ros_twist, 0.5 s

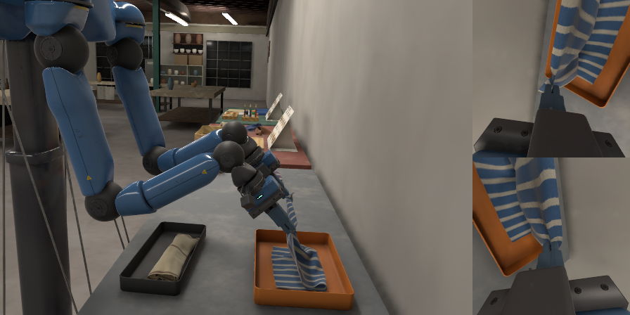R 611 -206 966, 67 1 -74, 74 1 67, 3. L 610 0 986, 67 0 -74, -74 0 -67, 2. Base. Camera 525 -1134 1342, -5 97 -22, 100 6 4

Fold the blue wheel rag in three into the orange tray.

right_twist: {linear: {x: -0.009, y: 0.000, z: -0.063}, angular: {x: 0.00, y: 0.10, z: 0.00}}
right_gripper: {position: 0.006}
left_twist: {linear: {x: -0.010, y: 0.001, z: -0.062}, angular: {x: 0.01, y: 0.10, z: 0.00}}
left_gripper: {position: 0.000}
cmd_vel: {linear: {x: 0.000, y: 0.000}, angular: {z: 0.000}}
